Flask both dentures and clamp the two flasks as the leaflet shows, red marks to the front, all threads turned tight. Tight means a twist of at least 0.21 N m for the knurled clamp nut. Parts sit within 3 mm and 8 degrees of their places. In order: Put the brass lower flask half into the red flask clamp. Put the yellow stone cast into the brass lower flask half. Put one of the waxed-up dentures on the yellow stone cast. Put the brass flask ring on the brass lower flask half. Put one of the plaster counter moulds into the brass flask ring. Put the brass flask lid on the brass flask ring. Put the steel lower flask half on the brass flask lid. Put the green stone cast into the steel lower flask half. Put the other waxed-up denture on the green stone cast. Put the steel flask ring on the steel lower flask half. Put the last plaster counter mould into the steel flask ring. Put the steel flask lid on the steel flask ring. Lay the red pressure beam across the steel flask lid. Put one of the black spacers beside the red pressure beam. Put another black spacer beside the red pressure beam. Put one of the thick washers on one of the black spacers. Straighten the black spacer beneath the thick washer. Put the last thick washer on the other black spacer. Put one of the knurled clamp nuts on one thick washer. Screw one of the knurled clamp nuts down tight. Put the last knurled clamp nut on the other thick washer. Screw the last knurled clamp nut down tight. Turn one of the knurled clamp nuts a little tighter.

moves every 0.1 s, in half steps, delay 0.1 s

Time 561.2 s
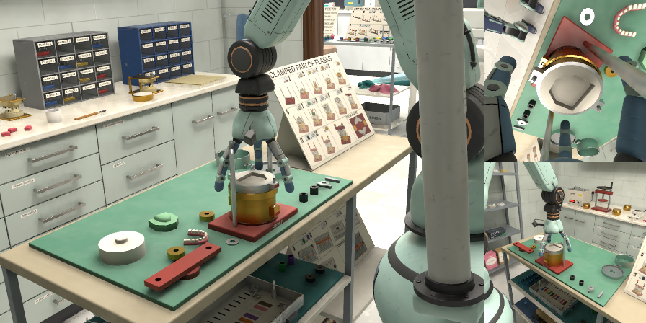C519 R507600506500600501418500558142t500418647i571541646m429541646e554472473

R496456499t500512500i490494500m510494500
R484434498500492500500t500509500i490495500m509495500
R465428498498482499500t500506500i490494500m510494500
R436446497498470499500t500505500i490494500m510494500
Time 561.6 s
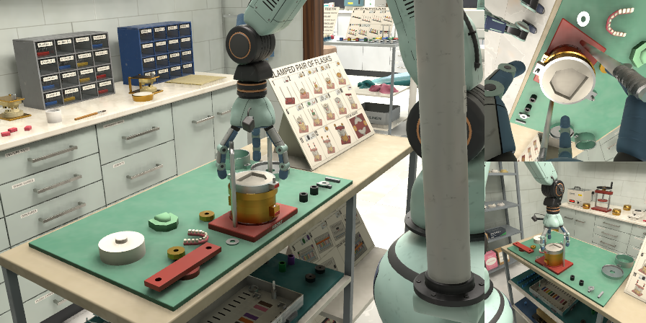C519 R504589506499600501416499554118t500432647i558533647m442533647e559469469

R408474496500458500500t500505500i490494500m510494500
R394500495500450500500t500507500i490494500m510494500
R394518493500450500500t500508500i490494500m510494500
R396526493500452500500t500508500i490494500m510494500
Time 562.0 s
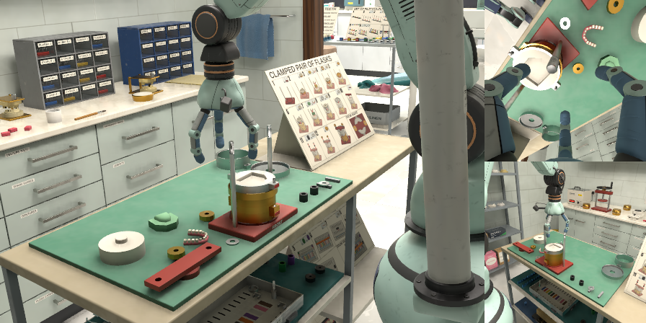C519 R485585505500600500403500525094t500440647i545526647m455526647e547475473

R400532495499452502500t500509500i491495500m509495500
R408552496499456502500t500509500i496498500m505498500
R425570495499464502500t500509500i496498500m504498500
R448580497499476502500t500511500
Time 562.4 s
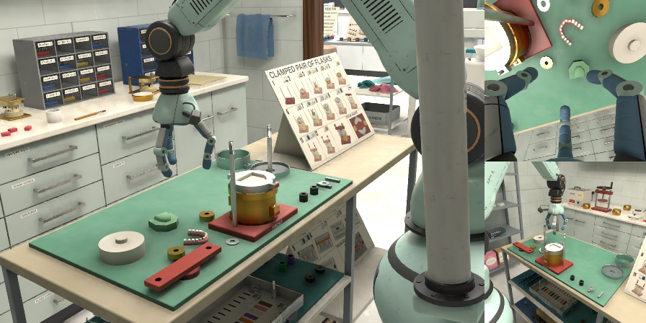C519 R464594504501600500400501492073t500451647i537521647m464521647e530486477

R471582498499488502500t500505499i490494498m510494498
R489566500501496503500t500505500i499499500m501499500
R498544499501498503500t500502500
R500522500t500502500
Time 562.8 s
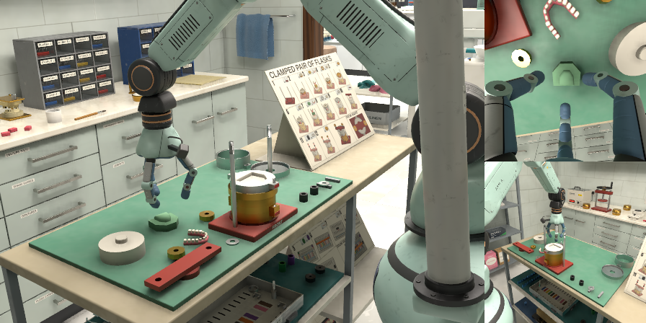C519 R458609504500600500401500483060t500459647i532518646m469518646e522493479

hold
Ri501501500m499501500
hold
R502504501
R500522500
